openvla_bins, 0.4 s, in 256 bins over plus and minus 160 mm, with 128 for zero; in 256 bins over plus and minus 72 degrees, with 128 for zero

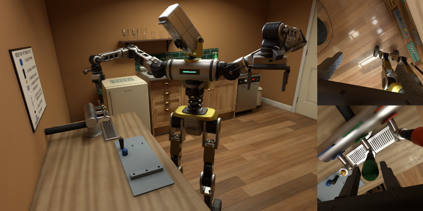R -396 -95 1332, 5 94 34, 0 -34 94, 42. L 426 -74 786, 5 94 34, -91 -10 40, 110. Base. Camera 641, -5 -94 -34

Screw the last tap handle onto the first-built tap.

142 102 93 127 118 124 97 128 128 128 128 128 128 255 128 128 128
